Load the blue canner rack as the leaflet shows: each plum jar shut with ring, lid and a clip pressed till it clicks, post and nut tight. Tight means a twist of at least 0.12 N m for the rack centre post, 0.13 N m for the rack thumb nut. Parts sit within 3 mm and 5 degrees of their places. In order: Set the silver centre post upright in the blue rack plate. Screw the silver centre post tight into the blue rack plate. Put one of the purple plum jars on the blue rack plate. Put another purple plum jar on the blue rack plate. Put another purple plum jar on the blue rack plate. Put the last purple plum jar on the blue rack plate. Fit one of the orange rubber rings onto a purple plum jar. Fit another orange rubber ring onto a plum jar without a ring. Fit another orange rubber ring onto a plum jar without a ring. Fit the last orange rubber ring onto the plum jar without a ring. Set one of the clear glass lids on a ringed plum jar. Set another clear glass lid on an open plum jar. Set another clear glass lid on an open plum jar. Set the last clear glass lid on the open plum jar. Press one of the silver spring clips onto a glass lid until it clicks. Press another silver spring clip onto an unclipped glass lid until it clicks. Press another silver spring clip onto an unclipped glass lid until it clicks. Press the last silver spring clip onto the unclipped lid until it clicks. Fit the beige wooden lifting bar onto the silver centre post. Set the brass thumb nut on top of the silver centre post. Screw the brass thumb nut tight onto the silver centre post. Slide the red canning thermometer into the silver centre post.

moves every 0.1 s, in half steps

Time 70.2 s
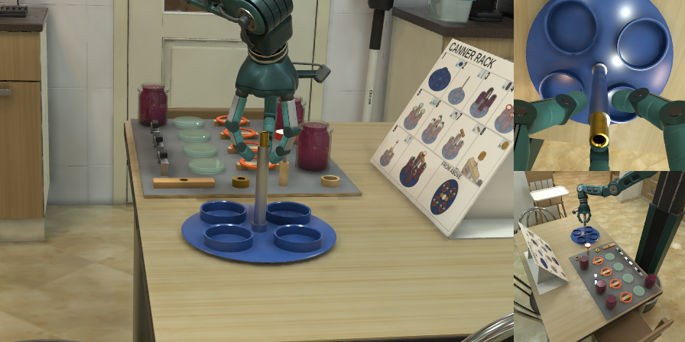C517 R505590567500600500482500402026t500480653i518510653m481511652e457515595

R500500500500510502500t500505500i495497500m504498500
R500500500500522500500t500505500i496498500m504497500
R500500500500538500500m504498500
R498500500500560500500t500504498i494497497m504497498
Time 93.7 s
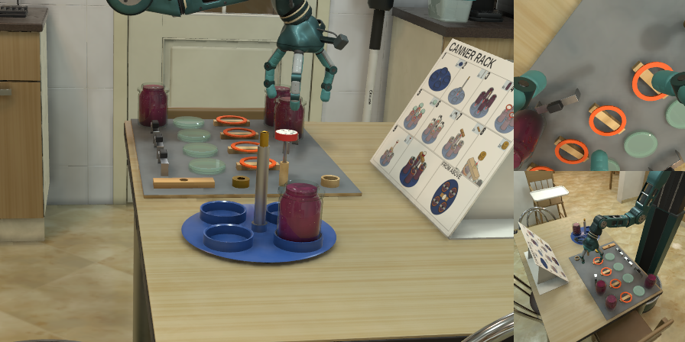C517 R522590667500600499409500458104t500439652i552530652m448530652e441539646

R492504634502470500500
R494504633502468502500
R497502629502470502500
R498504612502474500500
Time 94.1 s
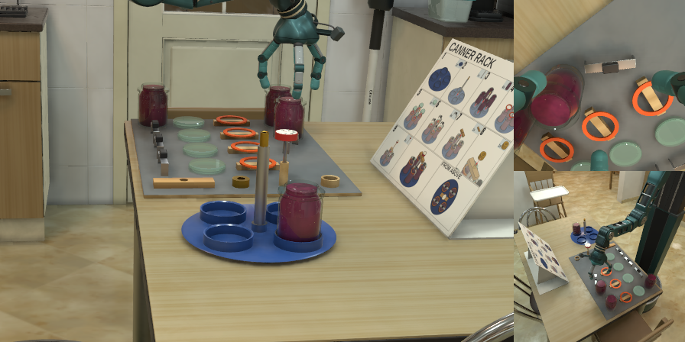C517 R521590695500600500421500439104t500439652i552530652m448530652e446536656

R499504592502478500500
R500504565502484500500
R501502540502490500500
R500502520
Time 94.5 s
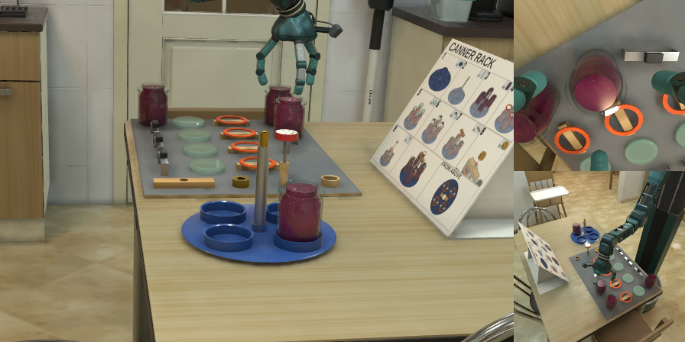C517 R521591708500600500428500431104t500439652i552530652m448530652e450533663

hold
hold
hold
hold
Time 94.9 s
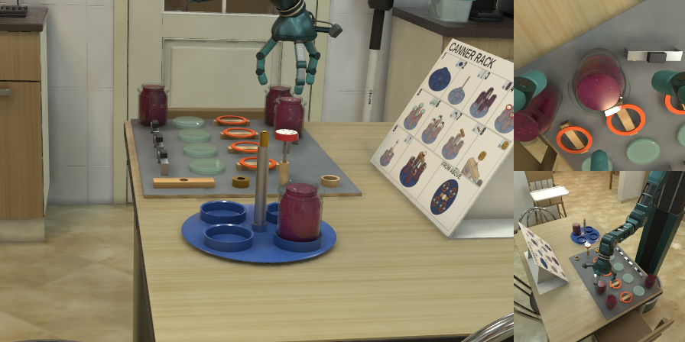C517 R521591708500600500428500431104t500439652i552530652m448530652e450532663

R504530499t500505500i497498500m503498500
R506556499t500510500i492496500m508495500
R504558497498498500500t500513500i489494500m511494500
R502544500t500509500i489494500m511494500
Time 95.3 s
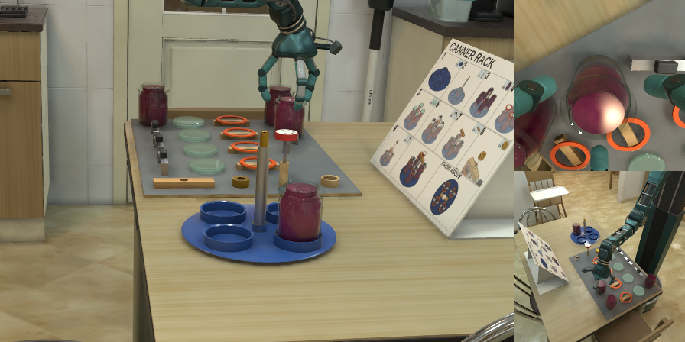C517 R521601708499600499428499430085t500450652i544526652m456525652e452531664

R500528500500500498500t500506500i489494500m511494500
R498516500t500509500i490494500m510494500
Rt500511500i491495500m509495500
Rt500509500i496498500m500500501
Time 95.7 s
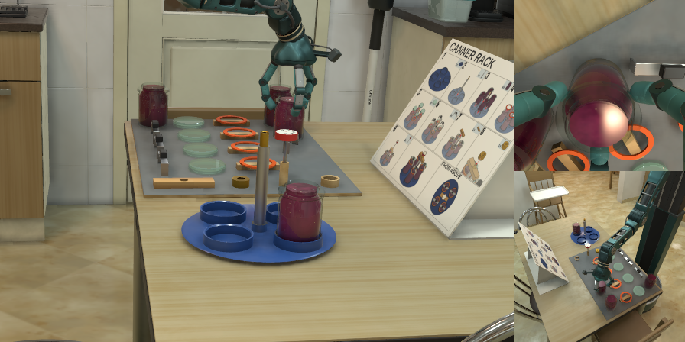C517 R521604708500600500428500431064t500460652i535520653m465520652e453531664

R502500500t500499500i499500500m501500500
Rt500510498i485492496m515491496
Rt500521493i472484488m530483488
Rt500530488i463479480m538478480
R500498500t500528489i464480481m537479481
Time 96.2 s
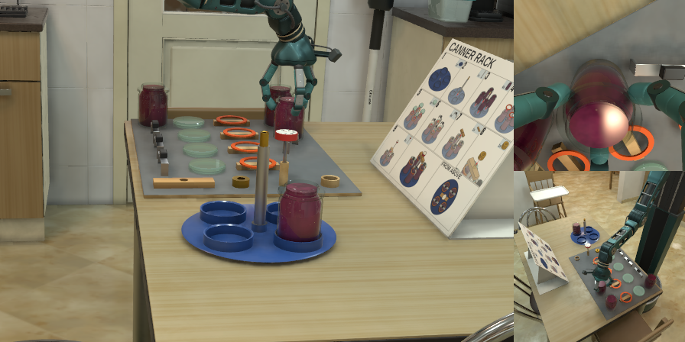C517 R521605708500600500428500431060t500462652i533519652m466520652e453531664

R500488500t500526490i466481483m536480482
R500474498t500525491
R499452496i467481484m535480483
R498436490i467482484
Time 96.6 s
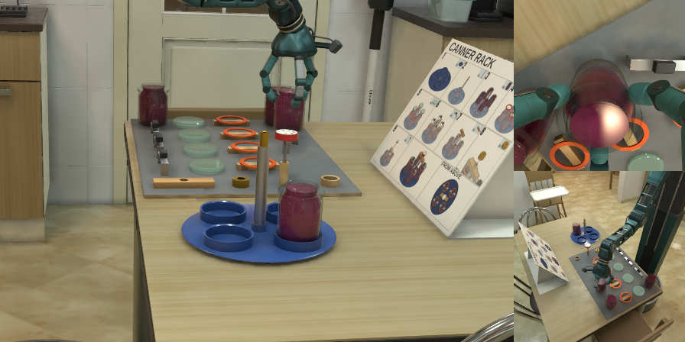C517 R521598707500600500428500431060t500462652i533519652m466520652e451532663

R495438471500502500500
R490452447500504500500
R483472422500506500500t500524491i467482484m534481483
R480484404500508500500i467483485
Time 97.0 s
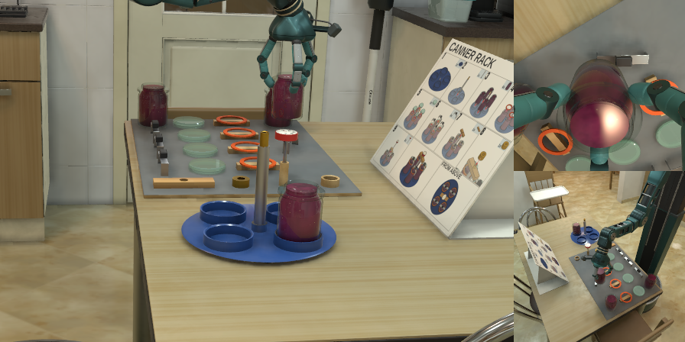C517 R519590694501600500426501433060t500462652i533519652m466520652e446536657

R474492395500508502500i467483485m534481484
R472496393500508502500i467483484
R468498394498508500500i467483484m535481483
R467498396498508500500i467483484m535481483
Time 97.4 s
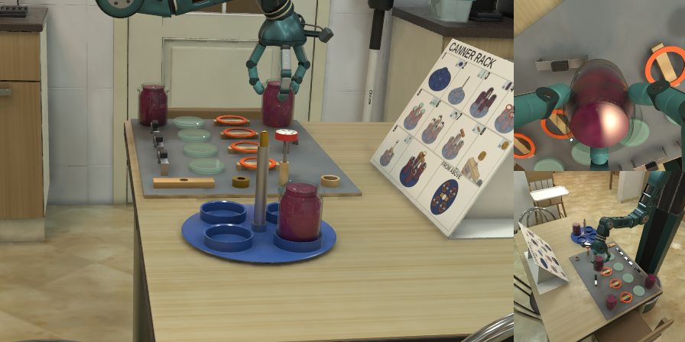C517 R512589671501600500422501438060t500462652i533519652m466520652e436541647

R465498397498508500500i467483484m535481483
R463498397500508500500i467483484m535481483
R458498396500508502500i467483484m535481483
R459500398498508502500i467483484m535481483
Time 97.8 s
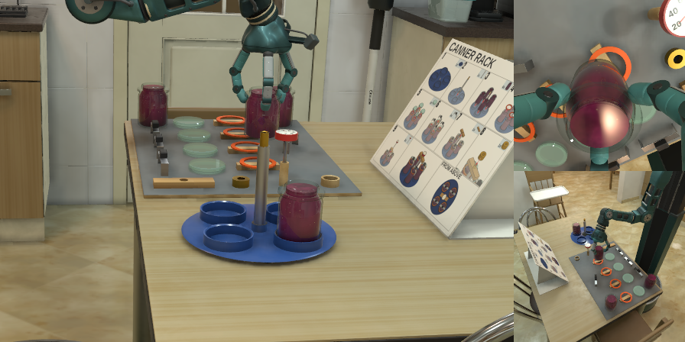C517 R504589649500600501418501443060t500462652i533519652m466520652e425543642

R457500400498510500500i467484484m535481483
R455498401498510500500i467484484m535481483
R455498399498508500500i466484484m535481483
R455498399498508500500i466484484m535481483
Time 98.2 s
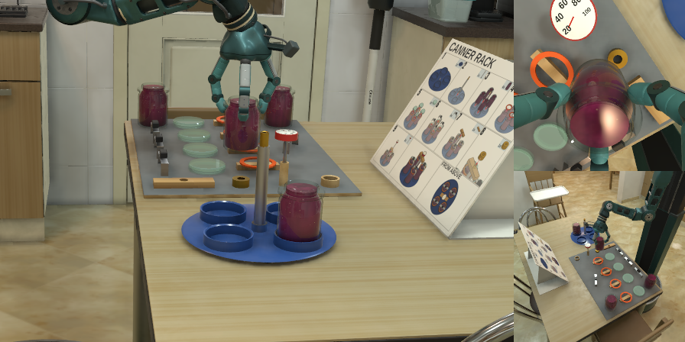C517 R494589627501600500414501448060t500462652i533519652m466520652e418544640

R457498398498508500500i466484484m535481483
R459498398498508502500i466484484m535481483
R465498397500508502500i466484484m535482483
R471496396500508502500i466484484m535482483
